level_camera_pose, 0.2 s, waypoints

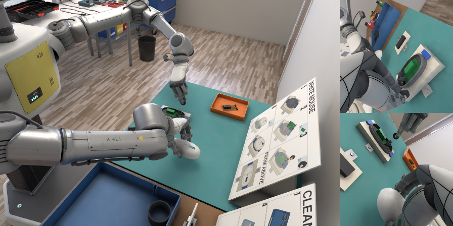R 72 603 554, 37 92 -10, 42 -7 91, 52, tips 13 16 134, 26 83 136, 7 84 136, -11 46 60. L 85 589 812, 38 91 -19, 38 4 93, 0, tips 17 -42 135, 17 -60 135, 7 -48 68, -11 -46 61. Base. Camera 661, 3 64 77, 100 -5 0
R518651389537592490542493591052t500500500i500500500m500500500r500500500 L521647453538591481538504593000t500500500i500500500m500500500r500500500 B500500500

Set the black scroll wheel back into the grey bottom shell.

R518651389537592490542493591036t503523496i499489498m499490498 L518644445538591481538504593000t501489496i501511496m500499499r500499499
